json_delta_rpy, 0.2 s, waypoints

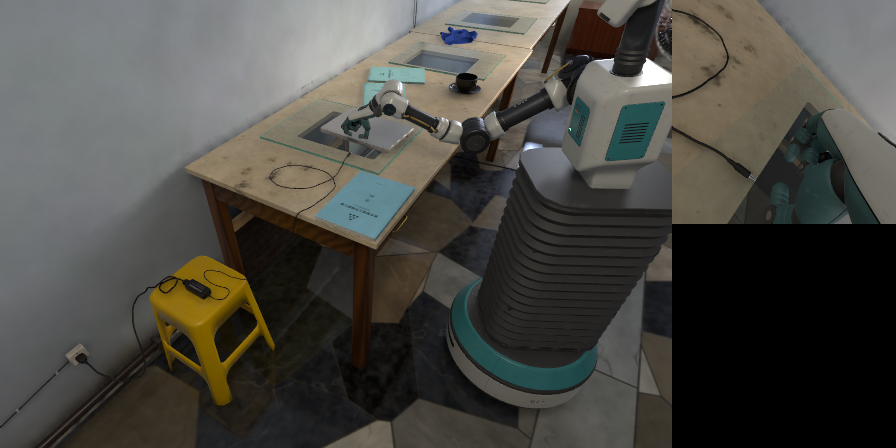R 702 -317 859, 10 -7 -99, 95 -27 11, 13, tips 17 27 106, 18 66 108, 6 44 74, -10 40 66, -21 39 60. Base. Camera 671 1032 1579, 6 -76 -65, -100 -7 -2

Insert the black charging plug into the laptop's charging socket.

{"arm": {"position": {"x": 13.3, "y": 1.8, "z": -16.3}, "rotation": {"roll": -2.3, "pitch": 4.9, "yaw": -3.2}, "grip": 0.16, "thumb": {"thumb_x": 0.0, "thumb_y": -2.3, "thumb_z": 0.4}, "index": {"index_x": -0.1, "index_y": -1.2, "index_z": 0.1}, "middle": {"middle_x": 0.6, "middle_y": 0.0, "middle_z": 0.3}, "ring": {"ring_x": 0.0, "ring_y": 1.0, "ring_z": 0.0}, "little": {"little_x": -0.6, "little_y": -0.2, "little_z": -0.7}}, "base": {"forward": 0.0, "left": -0.1, "turn_left": 0.0}}
